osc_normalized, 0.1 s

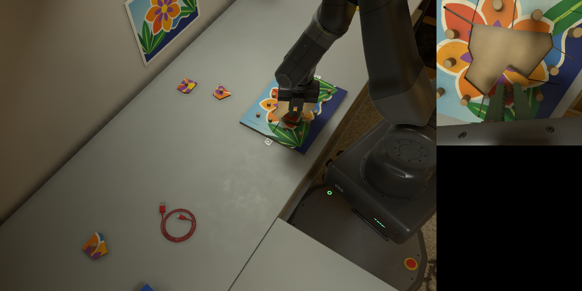R 81 -324 43, 0 0 -100, -67 74 0, 11. Base. Camera 653 114 937, -30 -47 -83, -77 63 -8

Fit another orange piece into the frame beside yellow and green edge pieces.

[0.006, -0.003, -0.002, 0.000, 0.000, 0.000, 1.00, 0.000, 0.000, 0.000]
